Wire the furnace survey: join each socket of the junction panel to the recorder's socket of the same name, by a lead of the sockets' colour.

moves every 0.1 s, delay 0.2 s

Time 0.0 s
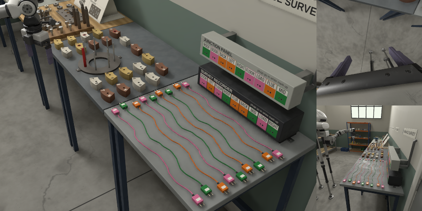C537 R376687568500600499584500446110e290646547

hold
B501499499
B503495498
B505490496
B508485493
B511480491
B514475489
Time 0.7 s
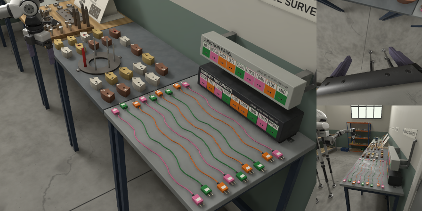C537 R379687568500600499584499445110e293646547

B516471487
B518467485
B519464484
B521462483
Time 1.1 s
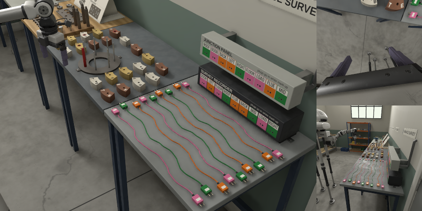C537 R395687565500600499582499443110e308646546

B522460482
B523457481
B523456480
B524456480
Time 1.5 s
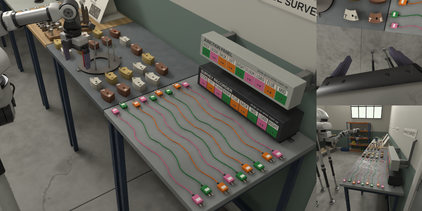C537 R420687558500600499579500439110e333646544

B524456480
B523456481
B522457481
B522459482
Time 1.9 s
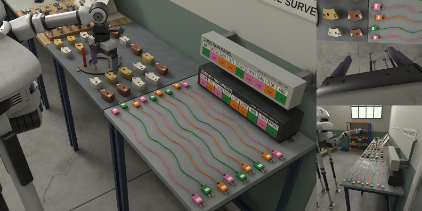C537 R449687549500600499575500434110e361646540

B521462483
B519465484
B517469485
B515472487
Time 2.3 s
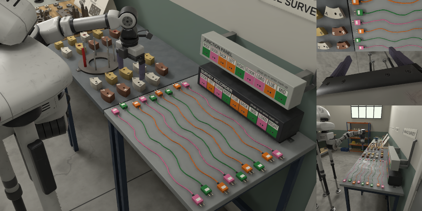C537 R476687539500600499571500430110e387646535

B513476490
B511481492
B508486494
B505491495
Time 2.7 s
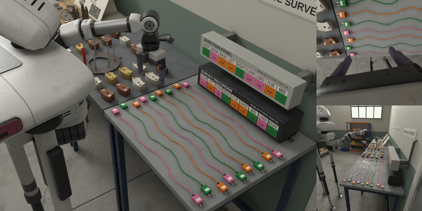C537 R494687531500600499569500427110e406646530

hold
hold
hold
R500500500
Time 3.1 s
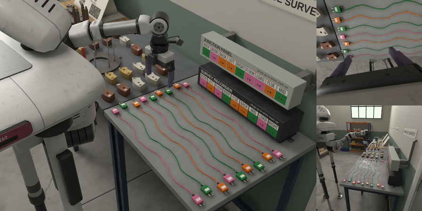C537 R501687528500600499568500426110e412646529

R502501497499499499500
R505502493497498498500
R508503488495496496500e500503501
R511503482493495495500e500501500
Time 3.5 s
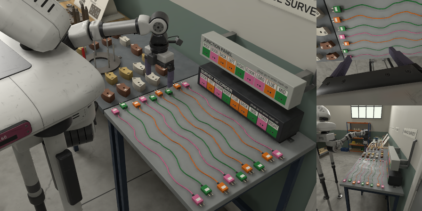C537 R501687528500600499568499427110e412646529

R514503476490493494500e499503501
R518503469486490493500e500505502
R521501463483488492500e498506502
R522498458480486492500e499510503
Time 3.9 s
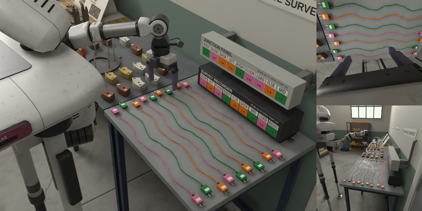C537 R505688520507599489573487433110e412647529

R523494453476483492500e498511503
R524489450472481494500e498511503
R524483447468479496500e499512503
R524476446464478499500e499515504
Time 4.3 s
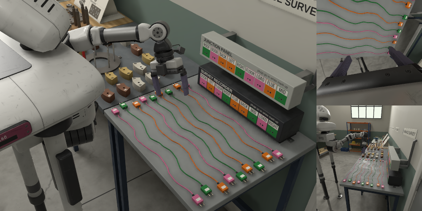C537 R514687503523591464582463457110e412650530

R523469448460476502500e499514503
R522462452456476506500e499515503
R521457457452476511500e499517504
R520453465448476515500e500517503
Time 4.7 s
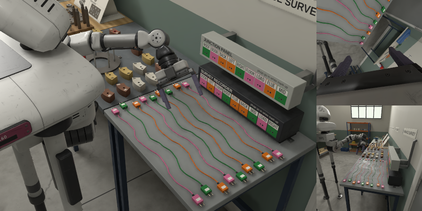C537 R523678480540564435588453508110e412655531

R520452475446477520500e500517503
R519454486443479524500e500519503
R520458496440480527500
R522465507439482529500
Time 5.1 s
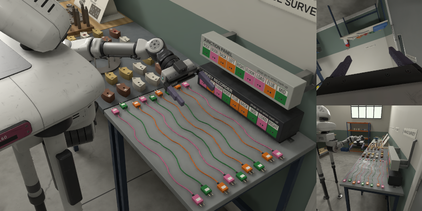C537 R532659465556522420582500558110e412661533

R524474517439483531500
R525485525440483531500
R524495530443483531500
R523504534447483529500
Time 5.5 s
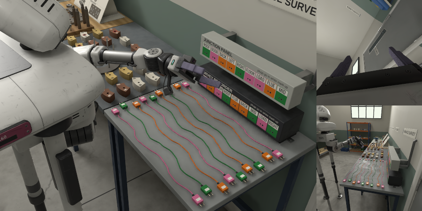C537 R541644467576487436547579540110e412667534

R521512536452482528500e506499502
R518518536456481526500e507495502
R512522535460479525500e509491501
R507524532464478524500
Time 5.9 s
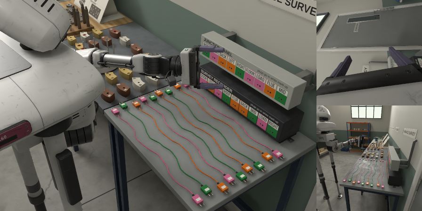C537 R551645480595489469502596473110e415669534

R501526529468478522500
R495528526470478521500e509491501
R490528522473477520500e511490501
R486528518475477519500e511490501
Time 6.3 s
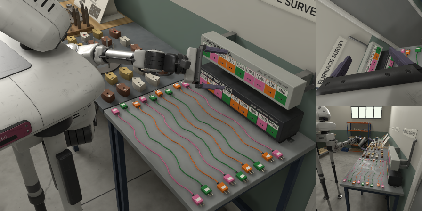C537 R555655494599517499488566426110e418665535

R482528515477478519500e510489500
R479527513479478518500e510490500
R478526511480478516500e509492500
R477525509482479515500e508497501
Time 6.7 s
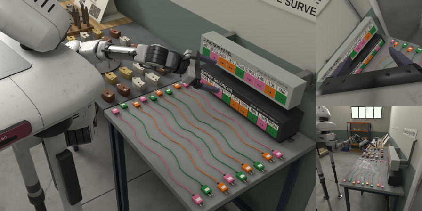C537 R549667502586548517502531405110e422662535

R477523507484480514500e508498501
R479520506486481513500e509498501
R481517505488482511500e508499501
R482515504490485510500e507501501
